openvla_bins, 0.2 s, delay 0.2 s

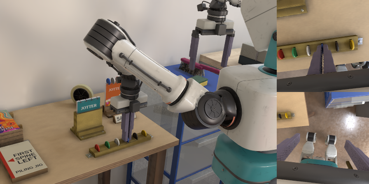R 257 -100 1211, -8 91 40, 92 -9 37, 128. L -43 164 1209, -7 91 40, 81 -18 56, 5. Base. Camera 671, 8 -91 -40

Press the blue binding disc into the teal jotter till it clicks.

128 128 128 128 128 128 255 128 118 124 128 128 128 0 128 128 128
